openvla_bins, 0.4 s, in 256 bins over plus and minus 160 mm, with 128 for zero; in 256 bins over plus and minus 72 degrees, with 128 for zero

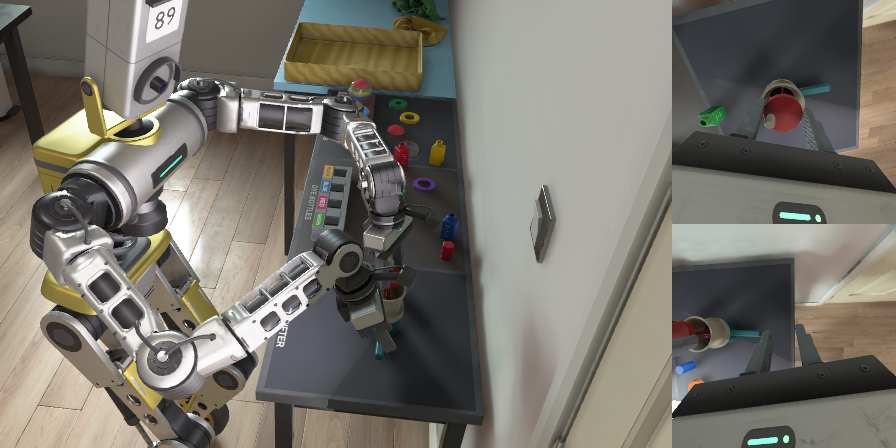R 86 189 1137, 39 70 60, 9 62 -78, 32. L 108 95 1300, 10 84 54, -51 51 -69, 51. Base. Camera 1022, 5 -78 -62

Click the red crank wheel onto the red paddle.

128 128 128 128 128 128 75 127 135 134 128 128 128 95 128 128 128
